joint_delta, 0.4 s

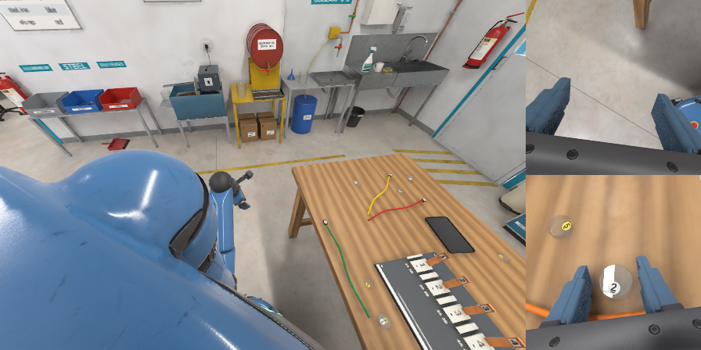R joints 25 -17 116 -48 -98 -95, 229 -467 19, -35 -66 -67, -88 47 0, 52. L joints 43 -3 136 12 -109 121, 374 429 135, 42 12 -90, -32 -91 -27, 94. Torso joints 707. Base. Head 42 47. Camera 90 53 772, 51 45 -73, 66 -75 0

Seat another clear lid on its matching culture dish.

R500501499500500501482 B500500500
